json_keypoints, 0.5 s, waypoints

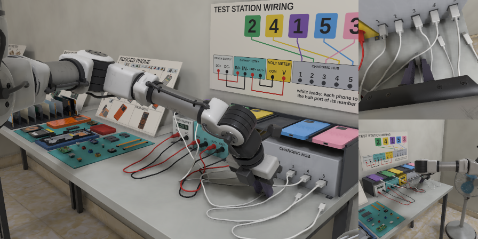R 740 -287 16, 51 -15 -85, -28 -96 0, 19. Camera -11 -479 407, 84 47 -27, 49 -87 -1
{"arm": {"points": [678.4, -269.1, 117.2, 745.3, -268.7, 15.7, 734.3, -305.9, 15.7]}}

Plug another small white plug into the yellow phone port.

{"arm": {"points": [686.2, -271.6, 116.9, 750.7, -280.6, 15.6, 745.0, -299.8, 15.7]}}
